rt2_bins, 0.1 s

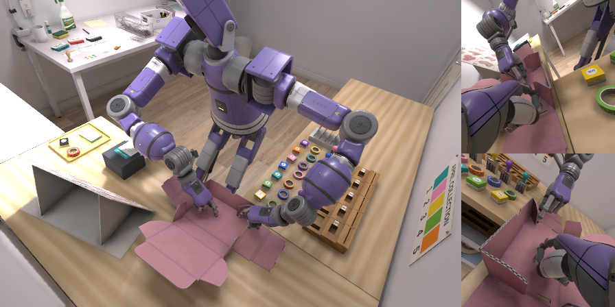R 364 154 15, -1 -7 -100, 7 100 -7, 0, tips 33 78 94, 29 110 121, 5 40 64, -10 38 59. L 316 359 24, 1 -5 -100, -18 98 -5, 0, tips 33 -78 94, 28 -109 122, 6 -40 64, -10 -38 58. Base. Camera 817 503 838, -63 -35 -69, -56 83 9

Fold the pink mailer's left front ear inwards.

0 128 128 128 128 128 128 255 128 128 128 128 128 128 128 128 128 128 128 128 125 126 127 128 128 128 255 128 128 128 128 128 128 128 128 128 128 128 128 128 128 128
